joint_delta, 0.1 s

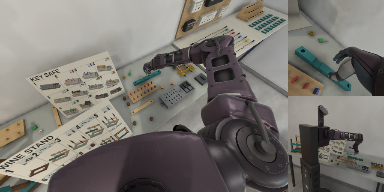R joints 86 36 -125 83 47 -25 66, 579 -153 77, -1 0 -100, 95 30 0, 37, tips 13 14 105, 20 64 105, 5 64 105, -9 34 55, -18 32 50. Torso joints 723. Base. Camera 113 -17 644, 44 -10 -89, -23 -97 0

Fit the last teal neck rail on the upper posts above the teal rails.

R472493509471483516501499t500500500r500500500l501500499 B500500500
